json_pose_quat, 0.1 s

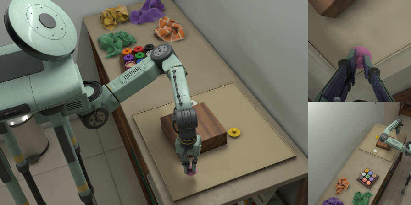R 514 -317 85, 0 0 -100, 83 -56 0, 13. Base. Camera 201 -1272 1290, 16 74 -65, 94 -31 -12
{"arm": {"position": [0.514, -0.317, 0.085], "rotation": [0.001, 0.882, 0.471, -0.001], "gripper": 0.013}, "base": [0.000, 0.000, 0.000]}

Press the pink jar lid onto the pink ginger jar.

{"arm": {"position": [0.514, -0.283, 0.120], "rotation": [-0.001, 0.882, 0.471, -0.001], "gripper": 0.000}}
